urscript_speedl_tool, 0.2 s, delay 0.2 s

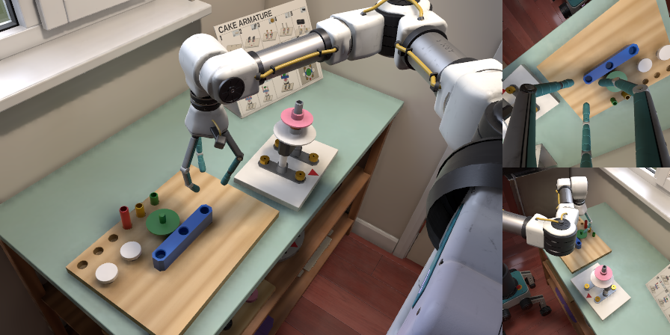R -54 659 656, 1 100 0, -99 1 13, 58, tips 0 -35 200, 31 18 200, -30 18 200. Base. Camera 830, 5 69 73, 100 -7 0

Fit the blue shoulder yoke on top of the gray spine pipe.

speedl(in_tool([0.088, 0.030, 0.100, 0.00, -0.01, 0.50]), a=5)
rq_move(170)
set_thumb([0.000, 0.000, 0.000])
set_index([0.000, 0.000, 0.000])
set_middle([0.000, 0.000, 0.000])
set_base([0.000, 0.000, 0.00])
